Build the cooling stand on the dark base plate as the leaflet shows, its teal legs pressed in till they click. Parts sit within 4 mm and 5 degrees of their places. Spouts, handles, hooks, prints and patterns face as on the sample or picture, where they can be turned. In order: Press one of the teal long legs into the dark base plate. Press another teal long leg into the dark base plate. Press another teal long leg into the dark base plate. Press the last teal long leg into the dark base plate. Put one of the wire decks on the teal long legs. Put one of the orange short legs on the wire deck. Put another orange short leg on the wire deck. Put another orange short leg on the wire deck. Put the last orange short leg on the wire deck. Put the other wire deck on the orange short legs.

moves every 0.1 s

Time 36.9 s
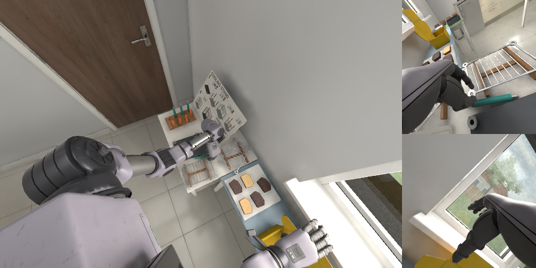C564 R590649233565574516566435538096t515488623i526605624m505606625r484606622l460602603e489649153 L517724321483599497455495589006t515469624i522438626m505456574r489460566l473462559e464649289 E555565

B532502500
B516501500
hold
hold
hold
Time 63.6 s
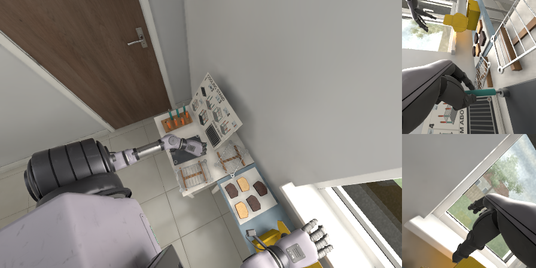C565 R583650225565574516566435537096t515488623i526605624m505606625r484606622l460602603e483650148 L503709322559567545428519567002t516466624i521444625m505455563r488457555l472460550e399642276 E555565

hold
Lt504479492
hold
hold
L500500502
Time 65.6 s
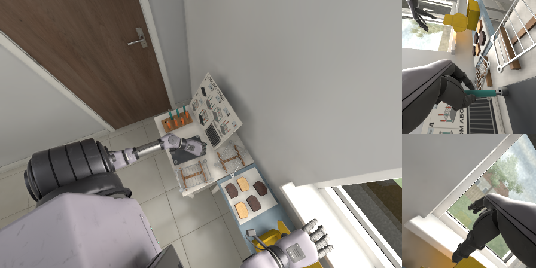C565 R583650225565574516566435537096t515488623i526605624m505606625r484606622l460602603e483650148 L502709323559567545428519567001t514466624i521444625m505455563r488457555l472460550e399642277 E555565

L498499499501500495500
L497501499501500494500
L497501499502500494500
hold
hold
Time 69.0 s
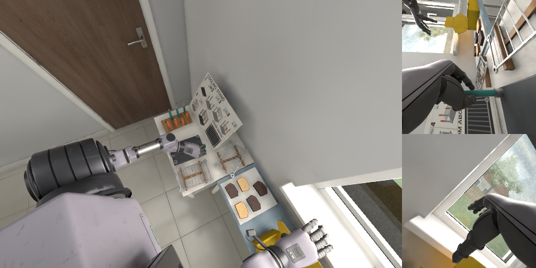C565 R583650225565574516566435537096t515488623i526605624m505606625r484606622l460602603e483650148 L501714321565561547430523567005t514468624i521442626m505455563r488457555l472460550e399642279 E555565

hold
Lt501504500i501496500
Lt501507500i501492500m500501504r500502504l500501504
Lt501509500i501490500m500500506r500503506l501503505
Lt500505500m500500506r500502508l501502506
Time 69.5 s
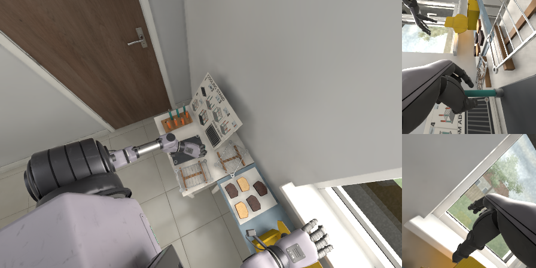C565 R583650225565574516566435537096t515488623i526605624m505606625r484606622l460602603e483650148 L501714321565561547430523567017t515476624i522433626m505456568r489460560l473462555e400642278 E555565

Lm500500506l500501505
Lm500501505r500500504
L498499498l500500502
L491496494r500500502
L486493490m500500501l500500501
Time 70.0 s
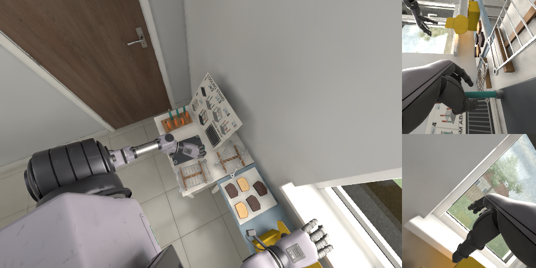C565 R583650225565574516566435537096t515488623i526605624m505606625r484606622l460602603e483650148 L499713320565561547430524567018t515477624i522431626m505456573r489460566l473462559e398641278 E555565

L484493490
L488495491
L494497495
hold
hold
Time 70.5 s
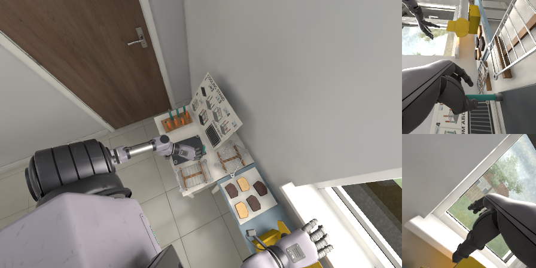C565 R583650225565574516566435537096t515488623i526605624m505606625r484606622l460602603e483650148 L495711317565561547430523567018t515477624i522431626m505456574r489460566l473462560e392637278 E555565

hold
L501490501498500502500t500498500i500503500
L502479502495499505500t500496500i499505500
L504476503492498509500i499505500
L507478504490497512500t500496500i500504500
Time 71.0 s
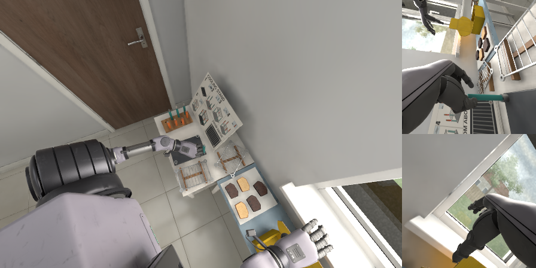C565 R583650225565574516566435537096t515488623i526605624m505606625r484606622l460602603e483650147 L496703317558570542427522564012t515473624i522436626m505456574r489460566l473462560e390635278 E555565

L508482505488496513500t500497500
L508484506488495514500t500499501
L507488507488495514500t500496499i499506498m500500499r500500499l500500499
L507490506488495513500t500499500i500501500m500500501r500499500l500501500
L507491506488496514500t500499500i500499500m500500501r500499500l500500501
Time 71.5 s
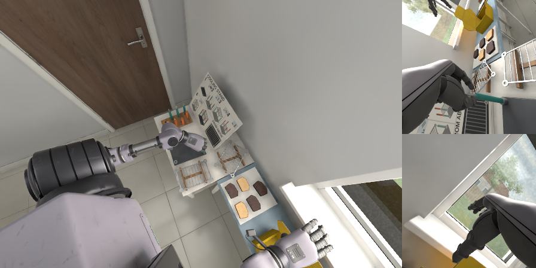C565 R583650225565574516566435537096t515488623i526605624m505606625r484606622l460602603e483650148 L499697320535590527417516554006t515470624i522440625m505456574r489460566l473463559e395639280 E555565

L507491506488496514500r500500501l500500501
L507492506488496514500
L507493506488496514500r500501500
L507494506489496513500m500500499
L507494505489497512500
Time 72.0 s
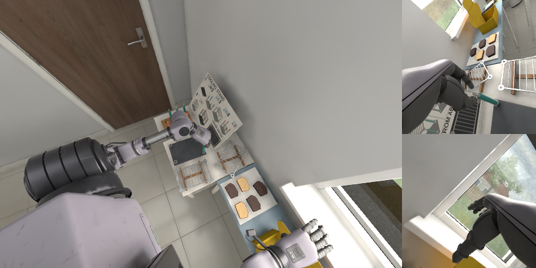C565 R583650225565574516566435537096t515488623i526605624m505606625r484606622l460602603e483650148 L502693322509599508411505545008t515470624i522437625m505456574r489460566l473463560e408644286 E555565

L506495504491498510500
L504496504493498508500
hold
L501500500
hold
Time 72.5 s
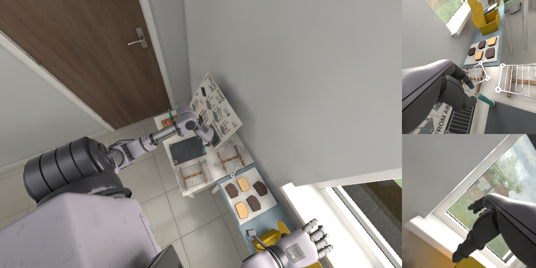C565 R583650225565574516566435537096t515488623i526605624m505606625r484606622l460602603e483650148 L503692323500600500410500543008t515470624i522437625m505456574r489460566l473463560e416646290 E555565

L500500500500500500500
L500501500
L501509499
L501518499
L501520499
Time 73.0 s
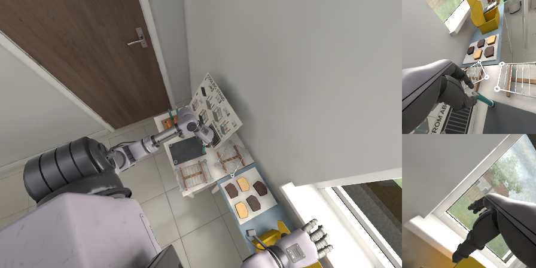C565 R583650225565574516566435537096t515488623i526605624m505606625r484606622l460602603e483650148 L503697323500600500410500543008t515470624i522437625m505456574r489460566l473463560e418647288 E555565

L500517500
L500510500
L500504500
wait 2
L500501500t500496500i500503500
L500502501t500495500i500504500
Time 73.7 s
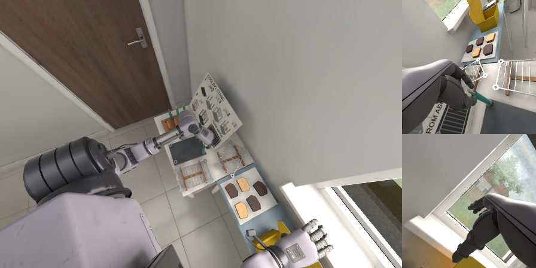C565 R583650225565574516566435537096t515488623i526605624m505606625r484606622l460602603e483650148 L503701323500600500410500543007t515469624i522438625m505456574r489460566l473463560e420648286 E555565

Lt500495500i500504500
Lt500495500i500504500
L500501500t500495500i500504500
Lt500499500i500501500
Lt501493497i500507497m500500499r500500499l500500499
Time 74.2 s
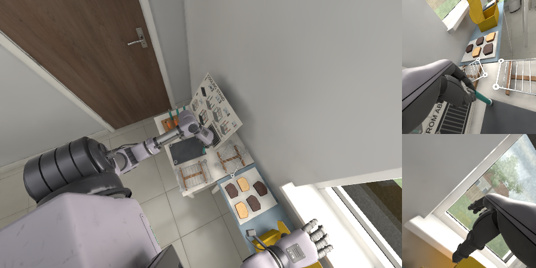C565 R583650225565574516566435537096t515488623i526605624m505606625r484606622l460602603e483650148 L503701323500600500410500543000t515464625i521442626m505456574r489460566l473463560e420648286 E555565

Lm500500498r500499498l500500498
Lt501492498i499508498m500500497r500500497l500500497
Lt501491498i499508498m500500497r500500497
L499501500i499509497m500500497r500500497l500500498
L497503499t502489496i499510496m500500497l500499498
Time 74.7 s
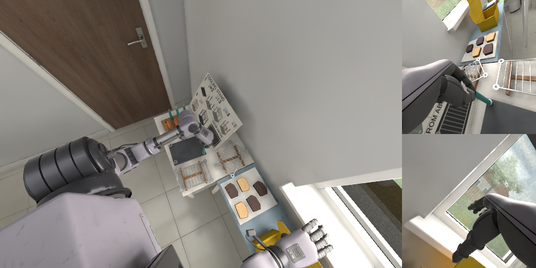C565 R583650225565574516566435537096t515488623i526605624m505606625r484606622l460602603e483650148 L503701323500600500410500543000t514462624i521445625m505456570r489460562l473463557e420648286 E555565

L496507498t503488496i499511496r500499498
L495512497t503486495i499512495m500500498r500499498l500499498
L495513497
L495511498t503484495i499512495m500500498r500499498l500499498
L497506499
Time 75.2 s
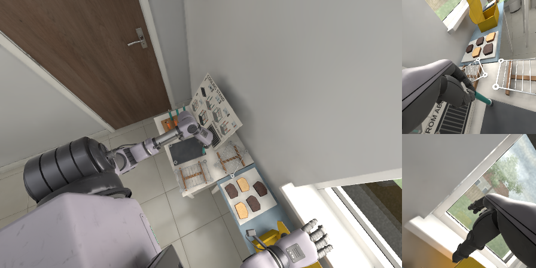C565 R583650225565574516566435537096t515488623i526605624m505606625r484606622l460602603e483650147 L503702323501600500410501543000t513462624i521447624m505456567r488459559l473461554e419648285 E555565

L499501500t504482494i499514494m500499498r500499498
L500500500t504482493i499515493l500500499
Lt504481493i499517492m500499498
Lt504480492i498518491r500500499l500499498
hold
Lt504485495i499514494
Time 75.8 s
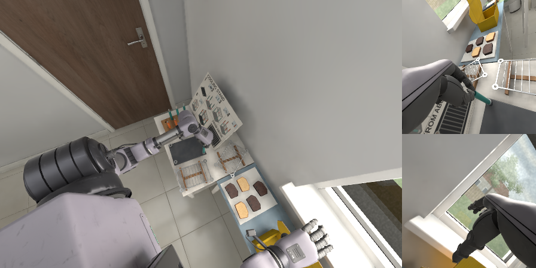C565 R583650225565574516566435537096t515488623i526605624m505606625r484606622l460602603e483650148 L503701323500600500410500543000t513461624i521446625m505455564r488458557l472460551e419648286 E555565

L500500500t502495498i500505498l500501501
L500499500t500501500i500499500r500500501
hold
L500497500i500499500
L500487500t500501500
L499475501t500503500i500498500
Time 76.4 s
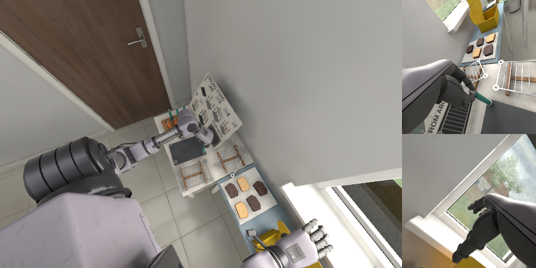C565 R583650225565574516566435537096t515488623i526605624m505606625r484606622l460602603e483650148 L503698323500600500410500543000t512464624i521444625m505455564r488458558l472461552e418648287 E555565

L495466508500499500500t501507500i500494500m500501503r500501502l500501502
L491465516500497500500t502506500m500501507r500501505l500501504
L484477529500494500500t502503500m500501507r500502506l500501505
L478493540499492500500m500500506r500501505l500501504
L476503544499491500500t501500500m500500504r500501503l500500503
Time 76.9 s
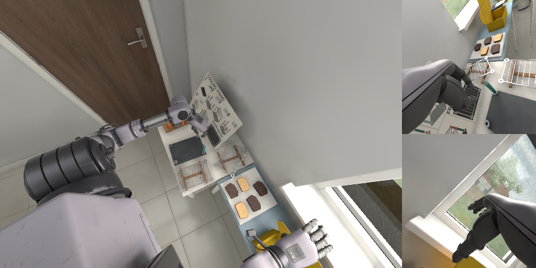C565 R583650225565575516566435537096t515488623i526605624m505606625r484606622l460602603e483650147 L495686337500600500406500534007t514470624i522438625m505456572r489460564l473462558e407635302 E555565

L475505546500491500500r500500502l500500502
L476506544500491500500
L476506544500491500500i500499500
L475506545501491500500
L475506545501491500500
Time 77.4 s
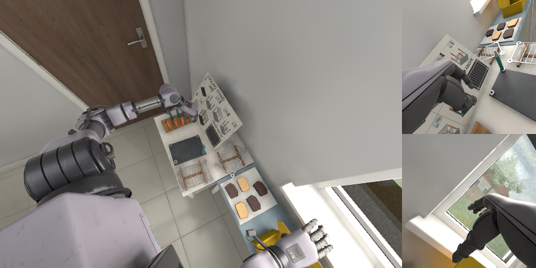C565 R583650225565574516566435537096t515488623i526605624m505606625r484606622l460602603e483650147 L482689361500600500402500518007t515470624i522437625m505456574r489460566l473462559e401621315 E555565

L476506544501491500500
L476506543500491500500
L476505544500491500500
L476505544501491500500
L476505544501491501500
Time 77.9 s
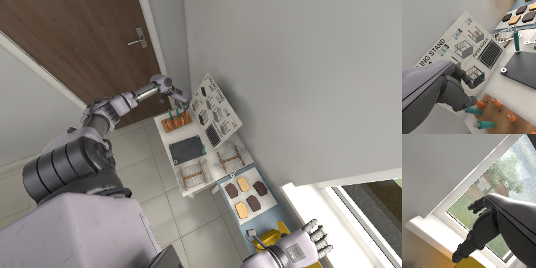C565 R583650225565574516566435537096t515488623i526605624m505606625r484606622l460602603e483650147 L468692385500600500400500501008t515470624i522437625m505456574r489460566l473462559e406618321 E555565

L478505541500492501500
L482505534500493500500
L488504523501495500500
L493502511
hold
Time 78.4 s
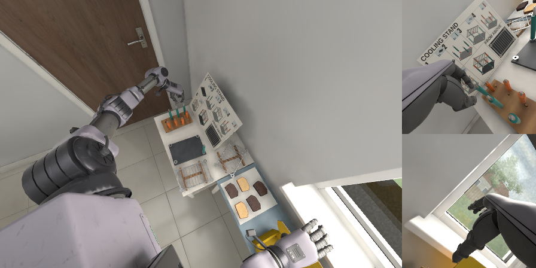C565 R583650225565574516566435537096t515488623i526605624m505606625r484606622l460602603e483650148 L461694398501600500400501492008t515470624i522437625m505456574r489460566l473462559e417618326 E555565

L500501501500500501500
L500501500
L500500500
B499500500
B490499500
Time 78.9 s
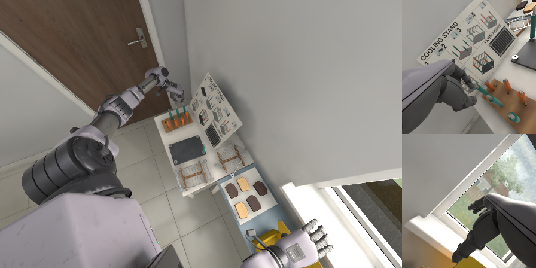C565 R583650225565574516566435537096t515488623i526605624m505606625r484606622l460602603e483650148 L461694398500600500400500492008t515470624i522437625m505456574r489460566l473462559e417619326 E555565

B475499500
B462498500
B456497499
B461497499
B475499500
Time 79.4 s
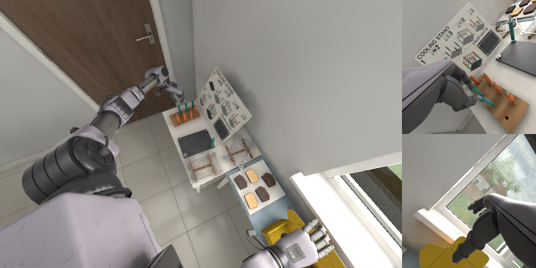C565 R586653226565575516566435538096t515488623i526605624m505606625r484606622l460602603e488653150 L464697399500600500400500492008t515470624i522437625m505456574r489460566l473462559e422621328 E555565

hold
hold
hold
hold
hold
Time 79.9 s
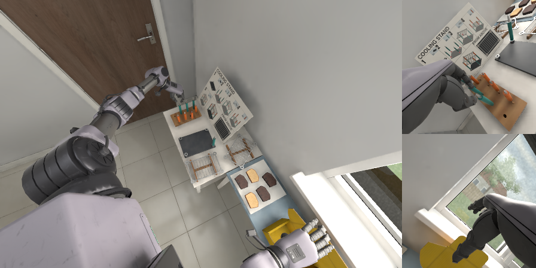C565 R585649228565574516566435537096t515488623i526605624m505606625r484606622l460602603e485649151 L464693401500600500400500492008t515470624i522437625m505456574r489460566l473462559e419618329 E555565

hold
L500510500
L499519500
L501522499
L501519500
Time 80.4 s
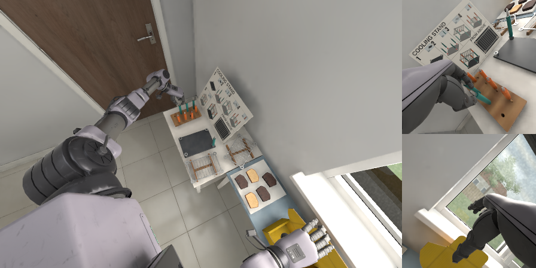C565 R585649228565574516566435537096t515488623i526605624m505606625r484606622l460602603e485649151 L464701401500600500400500492008t515470624i522437625m505456574r489460566l473462559e426620330 E555565

L500511500
hold
hold
hold
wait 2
L500500501t500497500i500502500
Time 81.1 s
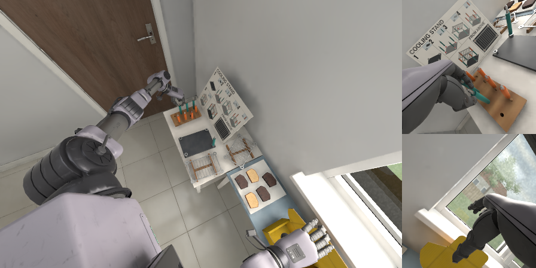C565 R585649228565574516566435537096t515488623i526605624m505606625r484606622l460602603e485649151 L464703401500600500400500492008t515470624i522437625m505456574r489460566l473462559e429620330 E555565

L501501501t500495500i500503500
Li500503500
Lt500496500i500504500
Lt500496500i500504500
L500501500t500496500i500504500
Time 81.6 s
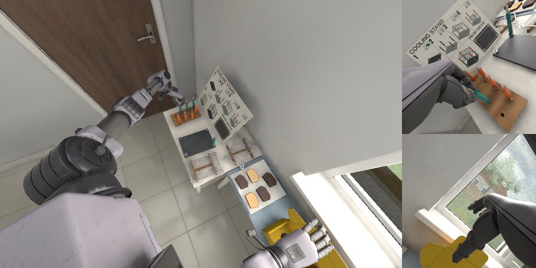C565 R585649228565574516566435537096t515488623i526605624m505606625r484606622l460602603e485649151 L464703401500600500400500492000t515464624i521442625m505456574r489460566l473462559e430620331 E555565

Lt500499500i500501500
Lt501494498i500505498m500500499r500500499l500500499
Li500506497m500500497r500500497l500500498
Lt501492497i499508497l500500497
Lt501491497m500500497r500500497
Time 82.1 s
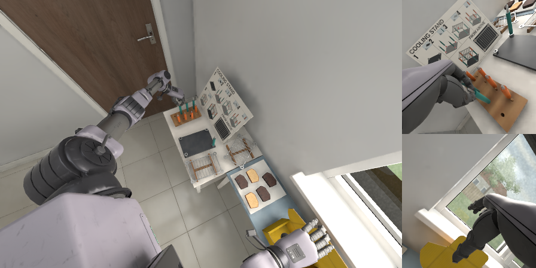C565 R585649228565574516566435537096t515488623i526605624m505606625r484606622l460602603e485649151 L464703402500600500400500492000t515462624i521444625m505456571r489460563l473462557e430620331 E555565

Lt501490497i499508497m500500497r500500497l500500498
Lt502490497i500508497m500500497l500500498
Lt502489497i499509497m500500497r500500497l500500498
L500499500
L500488500t502488496i499510496m500500497r500499497l500499498
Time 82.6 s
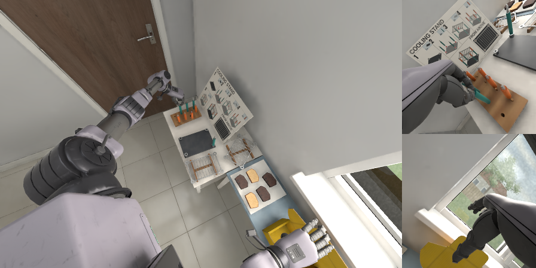C565 R585649228565574516566435537096t515488623i526605624m505606625r484606622l460602603e485649151 L464703402500600500400500492000t514461624i521445625m505456567r489460559l473462554e430620331 E555565

L499475500
L498462500t503489496m500500497r500499498l500499498
L500453497500502500500
L503454487500507499500
L505462476499512499500t504489496m500499499r500499499l500499499
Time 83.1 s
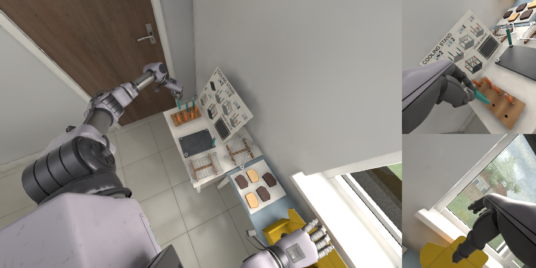C565 R585649228565575516566435537096t515488623i526605624m505606625r484606622l460602603e485649151 L464683399499600501400500497000t513461624i521445625m505456563r488458556l473461552e410612330 E555565

L505478468498515499500
L506492465498517499500
L506502464499519499500
L505507464499519499500
L505509464499519499500
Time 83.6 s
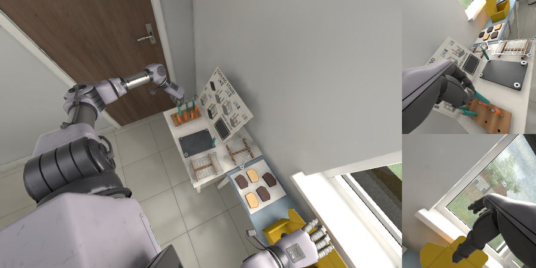C565 R585649228565574516566435537096t515488623i526605624m505606625r484606622l460602603e485649151 L467679381500600499404500528000t513461624i521445625m505455563r488457556l472460551e401603329 E555565

L506510465499518500500
L506510465499518500500t505488496
L506509464499518499500
L505509464499518499500
L506509465499518500500
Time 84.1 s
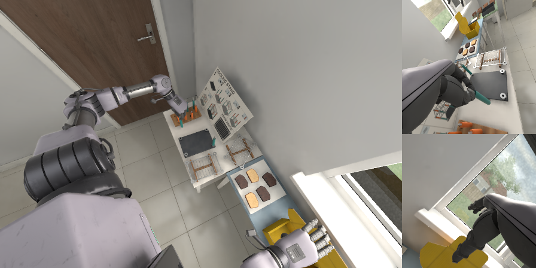C565 R585649228565574516566435537096t515488623i526605624m505606625r484606622l460602603e485649151 L470684362501600498419502558000t514461624i521445625m505455563r488457556l472460551e399608326 E555565

L506510464499518500500
L506509464499518500500
L505509464499518500500
L506509464499519500500
L507509465499518500500
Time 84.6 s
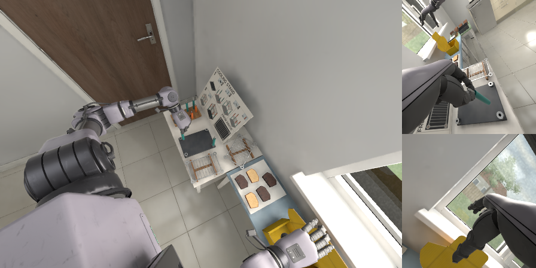C565 R585649228565574516566435537096t515488623i526605624m505606625r484606622l460602603e485649151 L473689342500600497443502582000t514461624i521445625m505455563r488457556l472460551e401619318 E555565

L507509465499518500500
L506509464499518500500
L505509466499517500500
L505507473499513500500
L504505480499510500500
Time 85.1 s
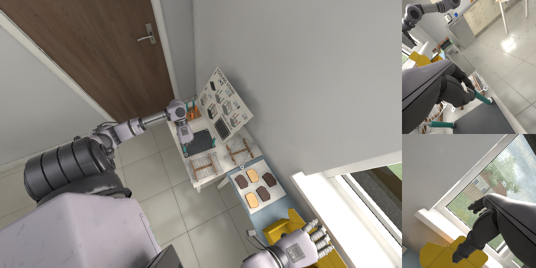C565 R585649228565574515566435537096t515488623i526605624m505606625r484606622l460602603e485649151 L476694324499600496470504595000t514461624i521445625m505455563r488457556l472460551e408634306 E555565

L502502490
L500501497
hold
hold
L501503500
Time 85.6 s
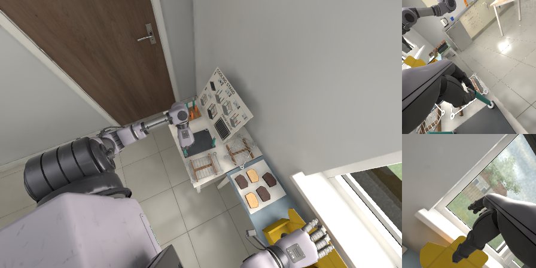C565 R585649228565574516566435537096t515488623i526605624m505606625r484606622l460602603e485649151 L477694322499600495475504597000t514461624i521445625m505455563r488457556l472460551e409636304 E555565

L501506501
hold
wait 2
L500500500
hold
L500500501
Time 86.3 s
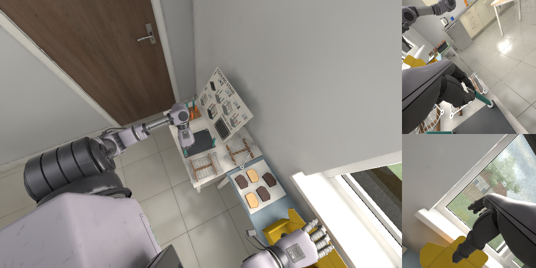C565 R585649228565574516566435537096t515488623i526605624m505606625r484606622l460602603e485649151 L477696322499600495475504597000t514461624i521445625m505455563r488457556l472460551e411637303 E555565

L501500502
L501501502
L500502501
L500503500
L500504500
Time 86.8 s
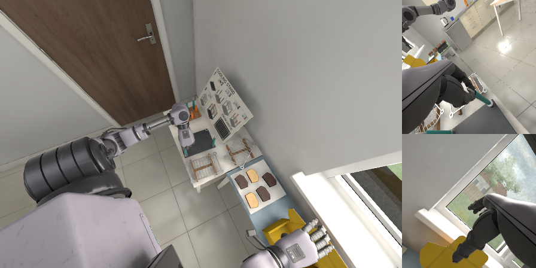C565 R585649228565574516566435537096t515488623i526605624m505606625r484606622l460602603e485649151 L477697323499600495475504597000t514461624i521445625m505455563r488457556l472460551e411638303 E555565

L500505500
L500505500
hold
L500501500
hold
hold
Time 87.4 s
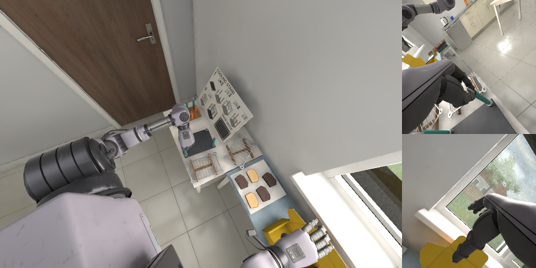C565 R585649228565574516566435537096t515488623i526605624m505606625r484606622l460602603e485649151 L477699323499600495475504597000t514461624i521445625m505455563r488457556l472460551e412639302 E555565

L500504499
L499507498
L498510498
L498510498
L498510498
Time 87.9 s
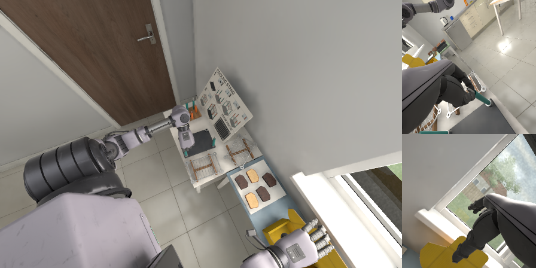C565 R585649229565574516566435537096t515488623i526605624m505606625r484606622l460602603e485649151 L477701322499600495475505597000t514461624i521445624m505455563r488457556l472460551e413640300 E555565

L498508498t502489496
L499504500
L500500500
L500499500
hold
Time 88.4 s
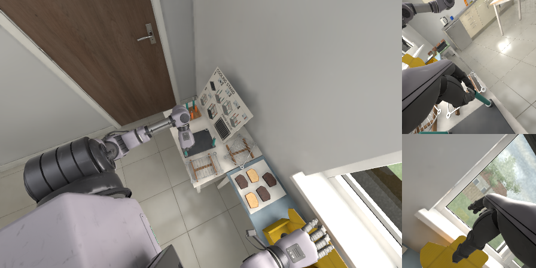C565 R585649228565575516566435537096t515488623i526605624m505606625r484606622l460602603e485649151 L477701322499600495475504597000t514461624i521444625m505455563r488457556l472460551e413639301 E555565

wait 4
L501499502
hold
hold
hold
Lt501495498i499506498
L501498501t500501500i500501500
Li500499500
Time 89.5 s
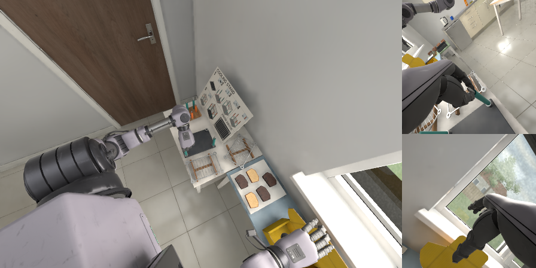C565 R585649228565574516566435537096t515488623i526605624m505606625r484606622l460602603e485649151 L477700322499600495475505597000t514461624i521443625m505455563r488457556l472460551e413639301 E555565

L501496501
L500486501t500501500i500500499
L500475502t500502500i500500499
L499466509500496500500t500504500i500496500
L499464516500491500500t500505500m500500501r500500501l500500501
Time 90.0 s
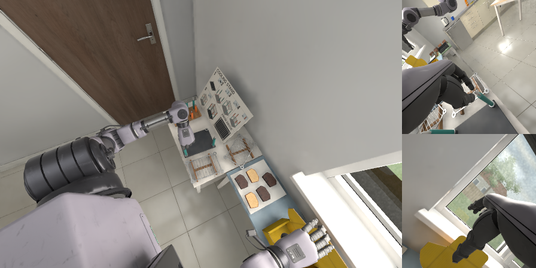C565 R585649228565574516566435537096t515488623i526605624m505606625r484606622l460602603e485649151 L477691324499600496473504596000t514463624i522441625m505455563r488457556l472460551e408633307 E555565

L499476525500486500500t501505501m500501505r500501505l500501504
L499493530500483500500t501504501m500500506r500503506l500501504
L500501533500481500500m500500506r500502507l500501505
L499503533500482500500m500500506r500501505l500501504
L499504534501481500500t500501500m500501505r500500504l500501504
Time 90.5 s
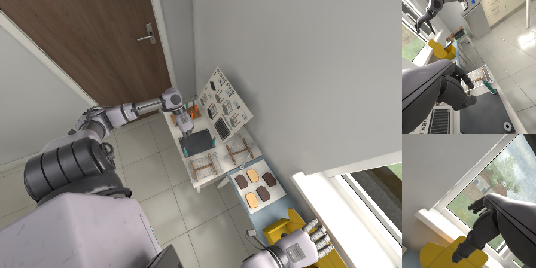C565 R585649228565574516566435537096t515488623i526605624m505606625r484606622l460602603e485649151 L477685339500600496445504584007t515469624i522438625m505456571r489460564l473462557e403620318 E555565

L499504533501481500500
L499504533501481500500
L499504533501482500500m500500501
L499504532501482501500
L500504532501482501500
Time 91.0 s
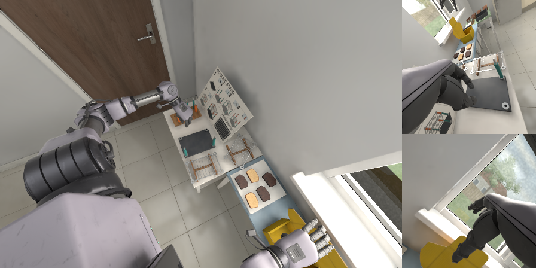C565 R585649228565574516566435537096t515488623i526605624m505606625r484606622l460602603e485649151 L476687357500600496420502560007t514469624i522438625m505457574r489460566l473462560e404617322 E555565

L500504532501482500500
L500504533501482500500
L499504532501482500500
L499503532501482500500
L499503533501481501500
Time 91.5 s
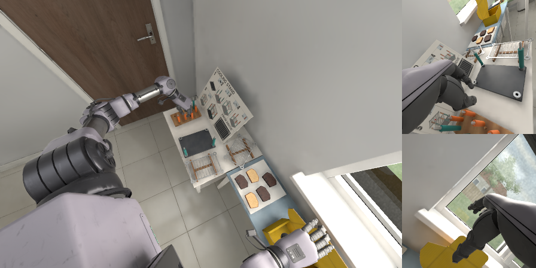C565 R585649228565574516566435537096t515488623i526605624m505606625r484606622l460602603e485649151 L476689374501600497405502530007t514469624i522438625m505457574r489460566l473462560e408618324 E555565

L499504533501481501500
L500504532502482500500
L500504533502482500500
L500504533501482501500
L500504532501481501500
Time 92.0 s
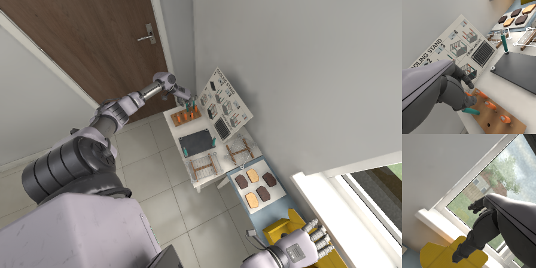C565 R585649228565574516566435537096t515488623i526605624m505606625r484606622l460602603e485649151 L476692392501600498400500496007t514469624i522438625m505457574r489460566l473462560e416621326 E555565

L500503532501482501500
L499503530501483501500
L500503525501486500500
L500503518501489500500
L500501510
